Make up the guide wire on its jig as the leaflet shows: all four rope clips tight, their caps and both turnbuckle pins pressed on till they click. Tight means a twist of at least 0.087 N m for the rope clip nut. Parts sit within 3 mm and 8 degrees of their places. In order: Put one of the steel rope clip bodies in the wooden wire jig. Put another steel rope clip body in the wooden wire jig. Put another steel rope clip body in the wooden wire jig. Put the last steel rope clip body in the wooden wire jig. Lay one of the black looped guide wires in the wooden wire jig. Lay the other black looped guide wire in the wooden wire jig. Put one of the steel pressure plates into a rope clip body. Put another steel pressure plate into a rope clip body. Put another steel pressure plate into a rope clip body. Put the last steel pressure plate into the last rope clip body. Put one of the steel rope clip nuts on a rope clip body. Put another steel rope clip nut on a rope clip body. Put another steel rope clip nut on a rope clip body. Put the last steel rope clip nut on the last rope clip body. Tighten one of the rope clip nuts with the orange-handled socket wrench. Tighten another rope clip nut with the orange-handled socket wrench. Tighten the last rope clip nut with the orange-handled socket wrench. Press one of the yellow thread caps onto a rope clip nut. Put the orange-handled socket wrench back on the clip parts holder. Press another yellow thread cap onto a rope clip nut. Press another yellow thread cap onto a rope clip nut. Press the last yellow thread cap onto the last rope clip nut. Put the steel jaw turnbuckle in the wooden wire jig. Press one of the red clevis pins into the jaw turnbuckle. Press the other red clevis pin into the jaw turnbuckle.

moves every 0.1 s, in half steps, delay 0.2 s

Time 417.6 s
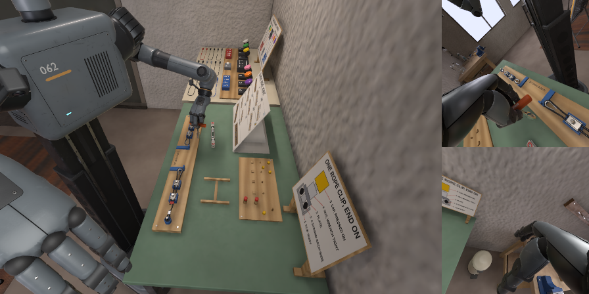C543 R458566274500600500588500452096t517487622i529606623m506607625r482607621e382589272 L475659456501600500530500596009t516466623i525440624m506441625r487458556e401587494

L508498488501464498500
L505500489499462497500
L505500489498462499500
L505500489500462500500
L505500489500462500500
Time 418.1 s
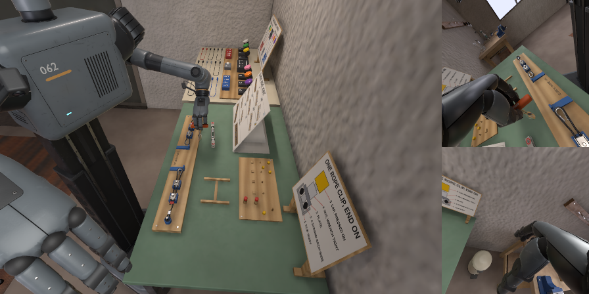C543 R458566274500600500588500452096t517487622i529606623m506607625r482607621e382589272 L476659453501600500494500600009t517466624i525440625m506441625r486457556e393589489

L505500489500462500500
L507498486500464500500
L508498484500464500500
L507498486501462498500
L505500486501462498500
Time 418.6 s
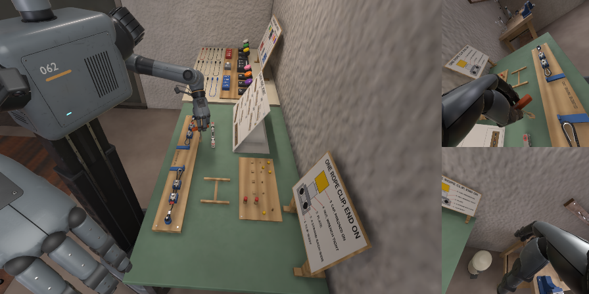C543 R458566274500600500588500452096t517487622i529606623m506607625r482607621e382589272 L478658450500600500460500592009t517466624i525440625m506441625r486457556e385591481

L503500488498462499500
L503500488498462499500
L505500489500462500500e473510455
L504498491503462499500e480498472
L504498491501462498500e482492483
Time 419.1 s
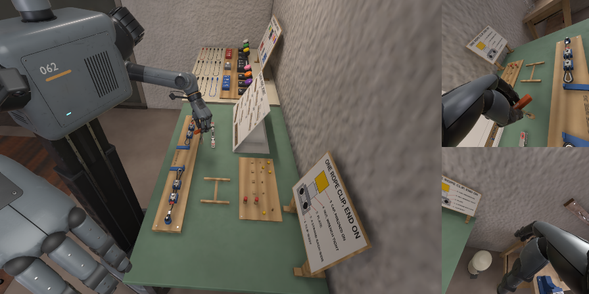C543 R458566274500600500588500452096t517487622i529606623m506607625r482607621e382589272 L480658446501600499430501571009t517466624i525440625m506441625r486457556e377594470

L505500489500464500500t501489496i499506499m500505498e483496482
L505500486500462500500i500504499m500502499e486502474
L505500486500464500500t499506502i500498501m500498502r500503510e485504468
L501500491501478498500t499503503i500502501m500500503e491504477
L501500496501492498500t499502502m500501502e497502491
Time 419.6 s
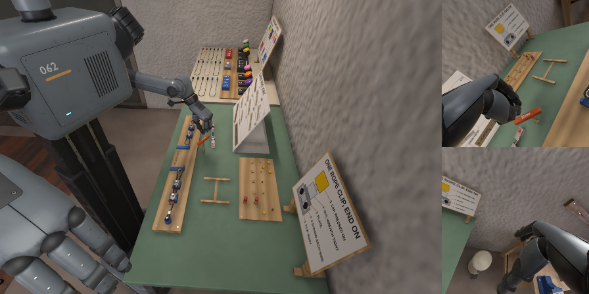C543 R458566274500600500588500452096t517487622i529606623m506607625r482607621e382589272 L481658443501600500409501542000t518456621i524445623m506448622r486457557e373594464

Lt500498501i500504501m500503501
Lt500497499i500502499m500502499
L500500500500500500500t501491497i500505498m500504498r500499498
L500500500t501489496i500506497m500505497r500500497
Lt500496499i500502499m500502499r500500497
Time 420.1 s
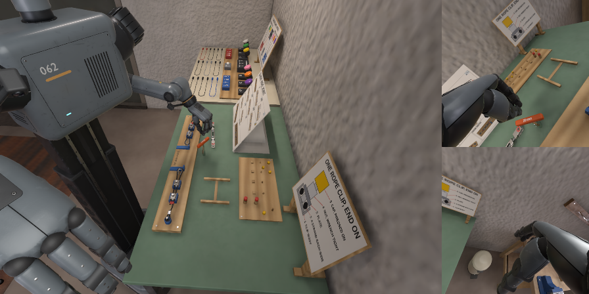C543 R458566274500600500588500452096t517487622i529606623m506607625r482607621e382589272 L481658442501600500407501536000t517459624i524447625m506449624r487460566e372594462

Lr500500497
L501496503t501498500i500501500m500501500e504490522
L503486509t500504500i500496501m500494501r500500501e515464571
L502488511500506500500t500514500i501490500m500487500r500500504e528446601
L502508511500518500500t500518500i501486500m500482501r500500505e537452592
